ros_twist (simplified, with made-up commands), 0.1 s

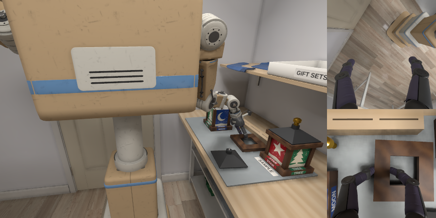R 255 -634 36, -2 -42 -91, -100 5 0, 30, tips 0 -22 145, 0 24 146. L 274 331 408, -1 0 -100, -72 -70 1, 126, tips 0 75 146, 0 -74 147. Base. Camera -535 -62 543, 93 -11 -36, -13 -99 -1

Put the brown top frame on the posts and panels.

right_twist: {linear: {x: 0.055, y: 0.010, z: 0.174}, angular: {x: 0.03, y: -0.27, z: 0.26}}
right_gripper: {position: 0.015}
right_thumb: {thumb_x: 0.000, thumb_y: 0.000, thumb_z: 0.000}
right_index: {index_x: 0.000, index_y: 0.000, index_z: 0.000}
left_twist: {linear: {x: 0.000, y: 0.000, z: 0.000}, angular: {x: 0.00, y: 0.00, z: 0.00}}
left_gripper: {position: 0.126}
left_thumb: {thumb_x: 0.000, thumb_y: 0.000, thumb_z: 0.000}
left_index: {index_x: 0.000, index_y: 0.000, index_z: 0.000}
cmd_vel: {linear: {x: 0.000, y: 0.000}, angular: {z: 0.00}}
